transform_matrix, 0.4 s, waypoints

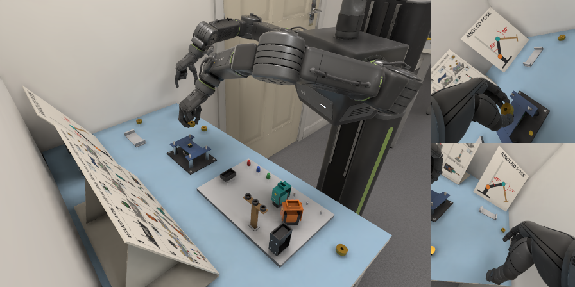R 473 -341 151, 0 0 -100, 100 0 0, 42, tips 13 2 105, 12 76 106, 5 37 62, -8 34 56, -18 33 50. L 510 -102 110, 0 1 -100, -99 -10 0, 16, tips 12 -23 104, 20 -52 105, 5 -52 106, -9 -36 47, -18 -35 43. Base. Camera 634 656 557, -21 -79 -57, -96 29 -4
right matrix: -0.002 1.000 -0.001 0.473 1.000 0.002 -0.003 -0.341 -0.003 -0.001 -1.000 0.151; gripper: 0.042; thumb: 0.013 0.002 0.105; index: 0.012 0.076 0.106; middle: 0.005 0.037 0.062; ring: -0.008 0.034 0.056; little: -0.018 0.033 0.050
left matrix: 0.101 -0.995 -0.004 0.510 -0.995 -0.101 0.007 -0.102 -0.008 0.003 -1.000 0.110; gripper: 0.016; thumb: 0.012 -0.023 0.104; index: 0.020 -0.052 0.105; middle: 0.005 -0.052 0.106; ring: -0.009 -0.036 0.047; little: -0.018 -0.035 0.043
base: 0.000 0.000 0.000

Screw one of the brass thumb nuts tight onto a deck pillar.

right matrix: -0.003 1.000 -0.001 0.473 1.000 0.003 -0.004 -0.341 -0.004 -0.001 -1.000 0.151; index: 0.012 0.077 0.105; ring: -0.008 0.033 0.056; little: -0.017 0.033 0.050
left matrix: 0.119 -0.993 0.002 0.515 -0.993 -0.119 0.000 -0.129 0.000 -0.002 -1.000 0.076; gripper: 0.001; thumb: 0.013 -0.038 0.100; index: 0.019 -0.044 0.103; middle: 0.005 -0.045 0.103; little: -0.018 -0.034 0.043
